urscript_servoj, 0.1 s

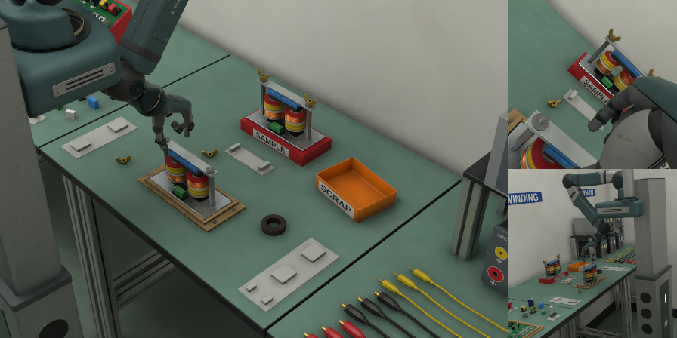R joints -5 79 142 -79 2, 313 40 149, 2 2 -100, 100 7 2, 29, tips 15 18 124, 15 80 126, 7 43 74. Torso joints 935. Base. Camera -419 -1095 1136, 50 60 -62, 76 -65 -1
servoj([-0.0924, 1.3746, 2.4790, -1.3809, 0.0304])
rq_move(178)
set_thumb([0.015, 0.018, 0.124])
set_index([0.015, 0.080, 0.126])
set_middle([0.007, 0.043, 0.074])
set_torso([0.935])
set_base([0.000, 0.000, 0.0000])

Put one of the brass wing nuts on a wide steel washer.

servoj([-0.2749, 1.3810, 2.4622, -1.3785, 0.0804])
rq_move(212)
set_thumb([0.015, 0.026, 0.124])
set_index([0.015, 0.067, 0.126])
set_base([0.000, 0.000, 0.0003])
